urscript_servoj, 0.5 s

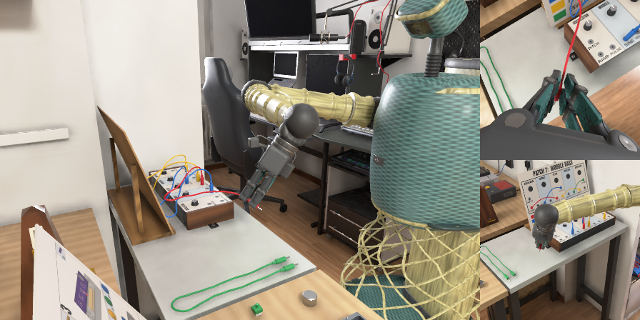R joints 100 5 90 101 68 95 124, 693 238 106, 53 -4 -85, -43 -88 -22, 10. Torso joints 467. Base. Camera 846 1029 471, -15 -94 -31, -99 16 -1
servoj([1.7424, 0.0927, 1.5728, 1.7637, 1.1935, 1.6528, 2.1611])
rq_move(232)
set_torso([0.467])
set_base([0.000, 0.000, 0.0000])

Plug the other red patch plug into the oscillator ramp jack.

servoj([1.7991, 0.1775, 1.4600, 1.9392, 0.9139, 1.5906, 2.1087])
rq_move(255)
